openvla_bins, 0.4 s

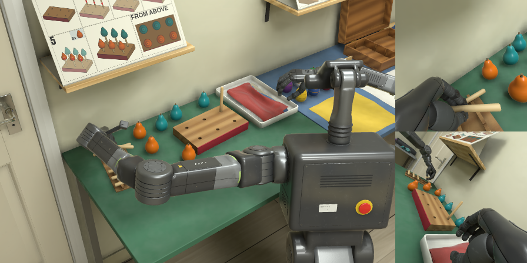R 333 -139 1708, -49 65 57, -86 -44 -25, 26, tips 15 26 125, 21 67 126, 4 68 125, -12 68 122, -27 69 109. L -294 62 1575, 25 62 75, 34 67 -66, 0, tips 15 -42 124, 24 -51 125, 6 -50 125, -10 -43 56, -22 -41 51. Base. Camera 1083, 0 -78 -62

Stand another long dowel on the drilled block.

128 128 128 128 128 128 71 128 128 128 128 128 128 128 128 128 128 128 128 128 128 128 130 127 130 128 110 115 0 128 128 128 128 128 128 128 128 128 128 128 128 128 128 128 128 128 128
